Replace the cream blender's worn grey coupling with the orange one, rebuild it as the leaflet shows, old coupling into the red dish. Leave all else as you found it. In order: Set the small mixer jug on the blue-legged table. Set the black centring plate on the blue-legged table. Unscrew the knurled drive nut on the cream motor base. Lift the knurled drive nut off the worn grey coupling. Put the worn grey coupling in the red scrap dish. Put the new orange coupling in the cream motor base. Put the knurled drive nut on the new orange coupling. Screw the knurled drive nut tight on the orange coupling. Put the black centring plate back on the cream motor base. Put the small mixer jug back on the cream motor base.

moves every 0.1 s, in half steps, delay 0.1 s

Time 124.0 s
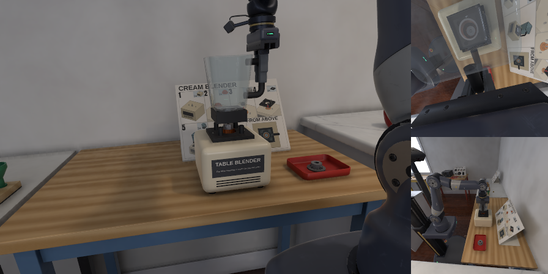C517 R536512420500600500485500599018e556440338

hold
hold
hold
R498498500
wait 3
R502506496
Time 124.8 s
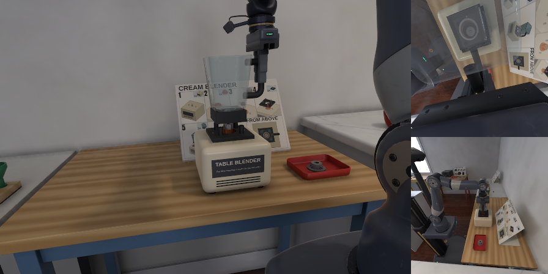C517 R536512420500600500485500599018e556440339

R504516496
R504524498
R502528498
R500526498
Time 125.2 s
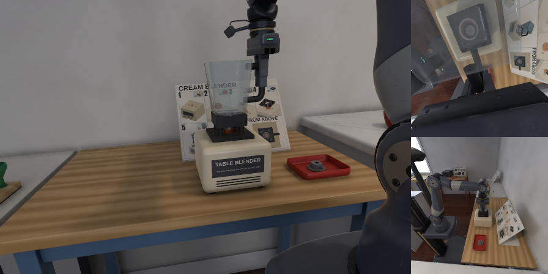C517 R536517420500600500485500599018e556441339

R500522498
R500510498
hold
hold
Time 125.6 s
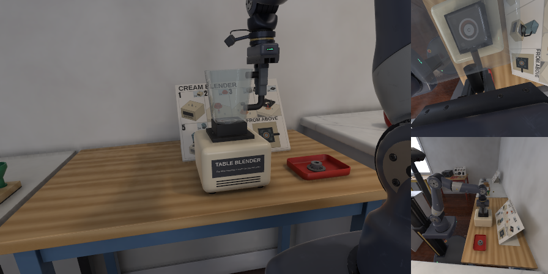C517 R536521420499600500485500599018e556441340

R502502498500498498518
hold
hold
hold
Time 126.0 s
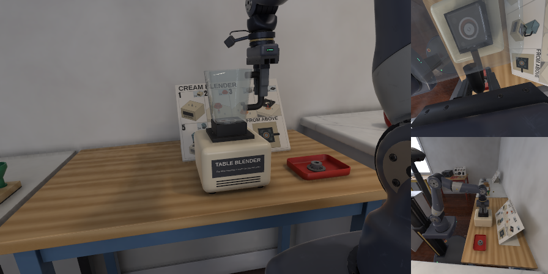C517 R536521420500600500484500599036e556441340

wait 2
R504496498500500500534
R512488499
R526474502500500500540
R540460505500500500540
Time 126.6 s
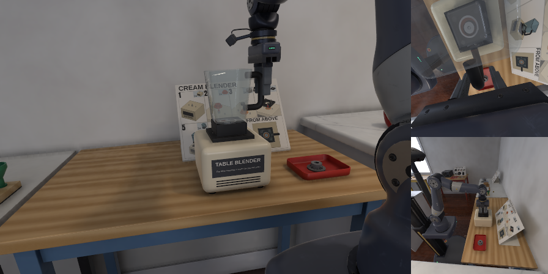C517 R539518421500600500484500599055e557441339

R544442505500500500540
R542422503500500500540
R534418503500500500537
R528426502
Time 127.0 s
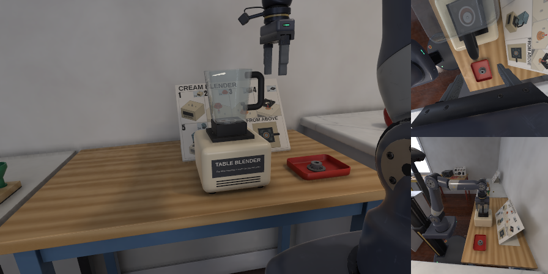C517 R547505422500600500484500599086e559440338

R522440502
R514462501
R508478501
hold
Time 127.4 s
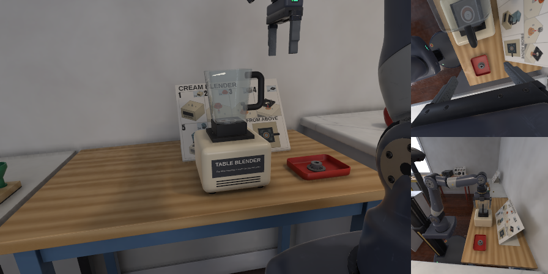C517 R551494422500600500484500599110e560440338

hold
hold
hold
hold
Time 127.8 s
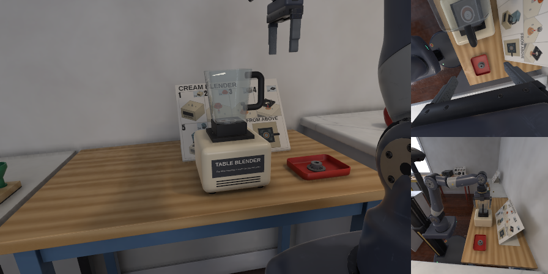C517 R551494422500600500484500599110e560440338

hold
hold
hold
hold
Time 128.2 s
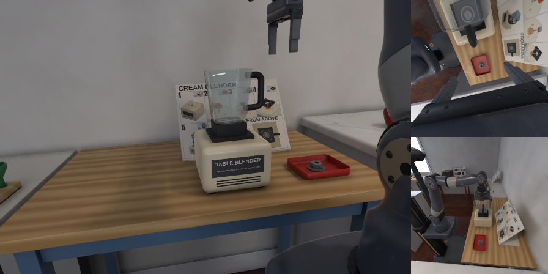C517 R551494422500600500484500599110e560440338

done
